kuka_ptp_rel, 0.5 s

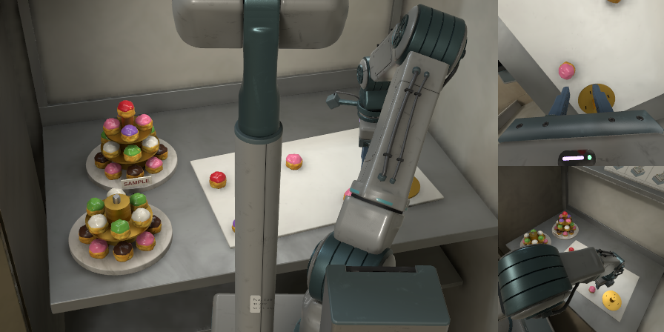R joints 31 39 26 100 -23 46 -76, 573 -105 100, 0 0 -100, 99 -14 0, 41. Torso joints 537. Camera -719 163 1068, 79 0 -61, 0 -100 1

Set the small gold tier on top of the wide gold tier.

PTP_REL {A1 4.20, A2 5.71, A3 -1.56, A4 -10.32, A5 -0.10, A6 4.20, A7 -6.19}
